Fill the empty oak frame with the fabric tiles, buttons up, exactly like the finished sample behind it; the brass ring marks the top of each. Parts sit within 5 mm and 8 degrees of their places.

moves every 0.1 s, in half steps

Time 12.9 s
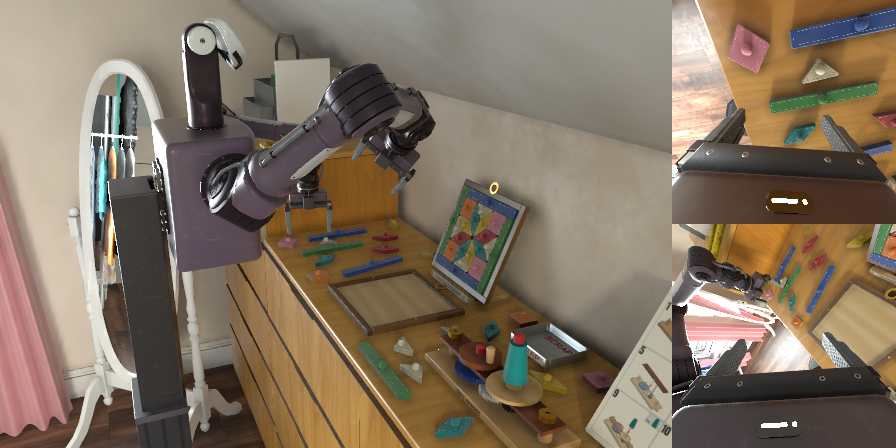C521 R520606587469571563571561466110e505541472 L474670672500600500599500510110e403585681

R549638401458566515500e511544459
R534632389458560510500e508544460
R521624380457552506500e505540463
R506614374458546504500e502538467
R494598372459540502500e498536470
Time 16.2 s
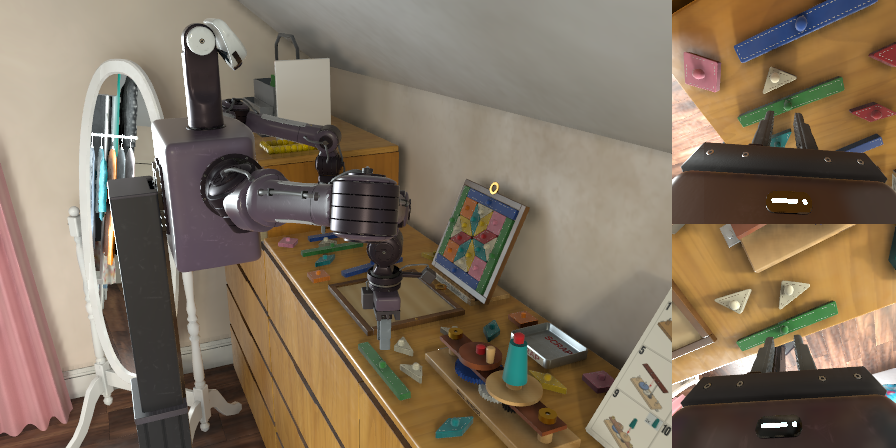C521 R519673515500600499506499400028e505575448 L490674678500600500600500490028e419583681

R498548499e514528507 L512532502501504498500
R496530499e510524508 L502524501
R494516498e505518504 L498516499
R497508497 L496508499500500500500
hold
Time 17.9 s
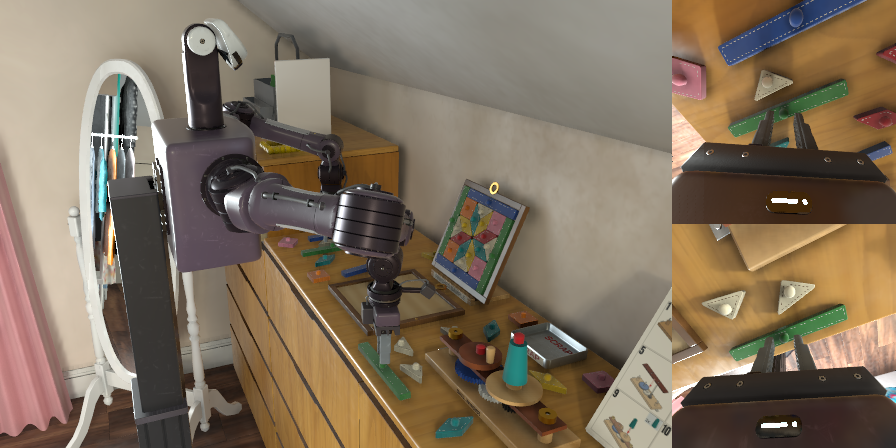C521 R519680515500600500506500400028e507580449 L491681678500600500599500489028e422585681

L496510499
L498510499
L499508497
L499508497
L498508499
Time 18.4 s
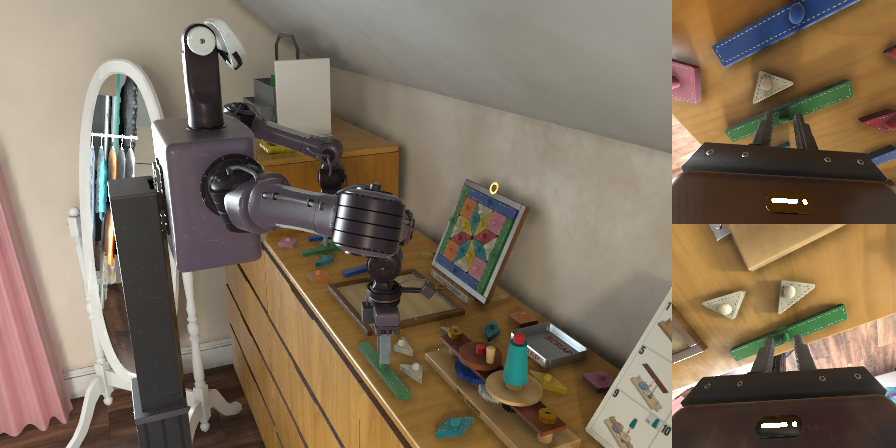C521 R519680515500600500507500400028e507580449 L491683678500600500599500488028e423586681

L498506499
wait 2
L497498497500500500472
hold
L498498499
hold
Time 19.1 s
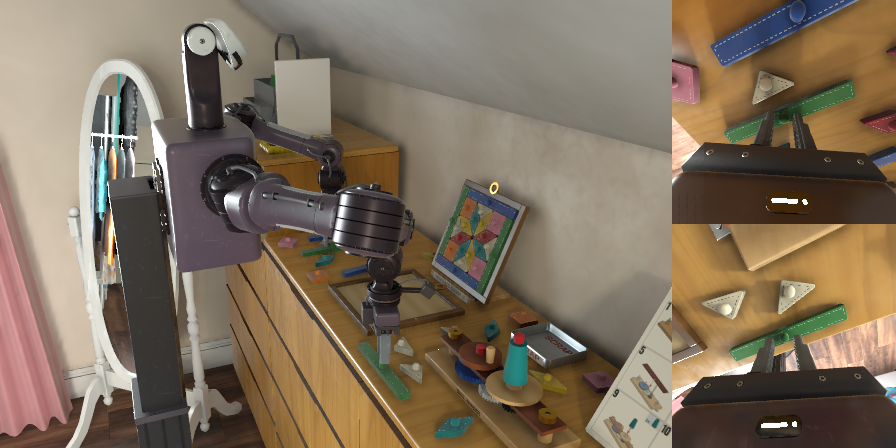C521 R519680515500600500507500400028e507580449 L491684678500600500599500488018e423587681

hold
hold
hold
L499490497
L500476496
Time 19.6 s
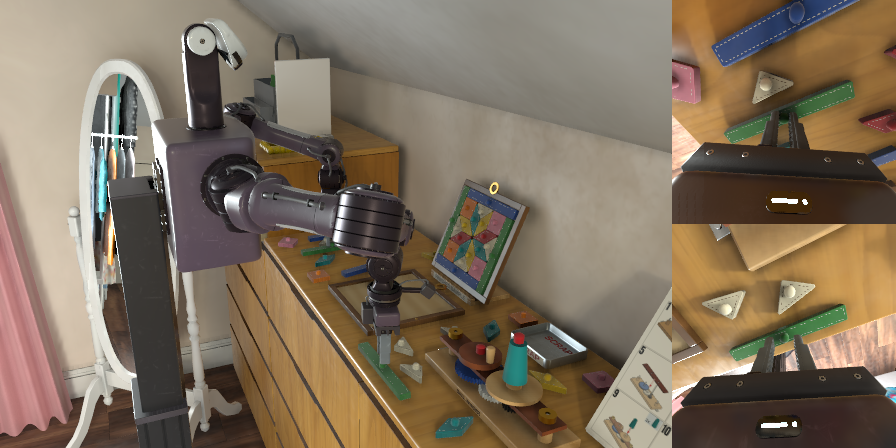C521 R519680515500600500506500400028e507580449 L491683678500600500599500488013e423586681

L504460484
L510450472
L520458458e527484495
L528478442e544478491
L538494425e561476484
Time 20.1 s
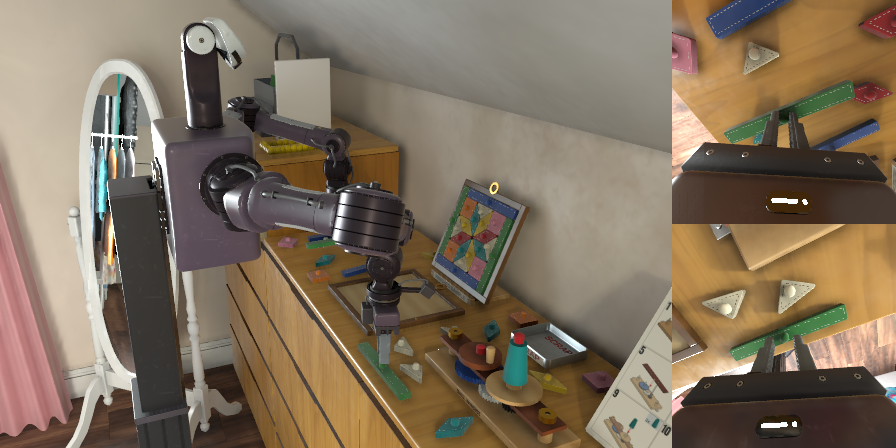C521 R519680515500600500507500400028e507580449 L497674667500600500599500488013e427582680

L546496410e572486479
L550496399e577494475
R496500499 L552500393e588496464
L553500392e592484453
L554498394e591484444
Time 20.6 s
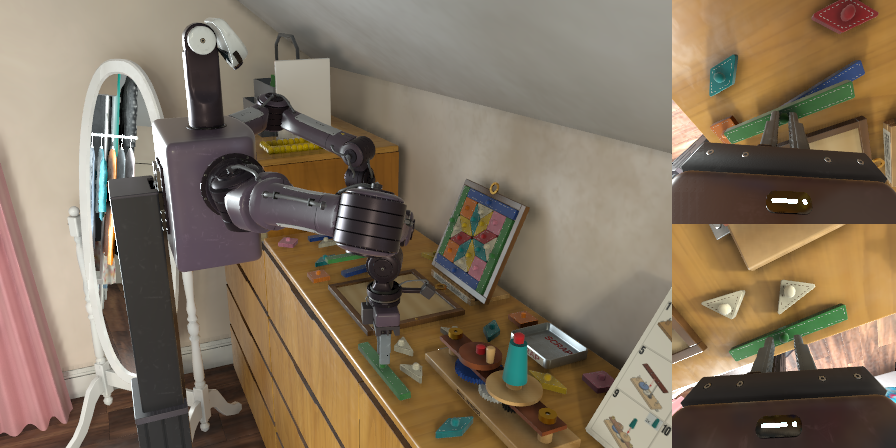C521 R519680515500600500507500400028e507580449 L513674639499600500599501488013e449578672

L549496401
L543498411
L534504430
L526512446
L518518464
